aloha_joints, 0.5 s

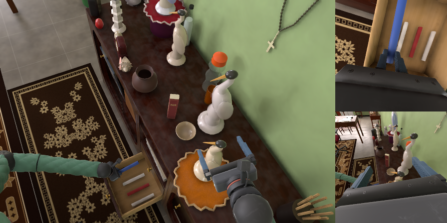R joints 99 93 -49 128 -73 61 1, 524 -436 1233, 81 45 -37, 55 -80 24, 110. L joints 38 33 -86 103 26 -59 -142, 586 2 261, 30 -24 -92, -67 -75 -3, 21. Torso joints 413. Camera 201 -327 1937, 48 9 -87, 31 -95 7
[0.664, 0.577, -1.495, 1.794, 0.457, -1.030, -2.484, 0.19, 1.723, 1.626, -0.851, 2.228, -1.279, 1.073, 0.012, 1.00, 0.413]

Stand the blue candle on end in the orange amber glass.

[0.683, 0.681, -1.366, 2.029, 0.609, -1.175, -2.296, 0.00, 1.722, 1.627, -0.852, 2.228, -1.278, 1.073, 0.011, 1.00, 0.414]
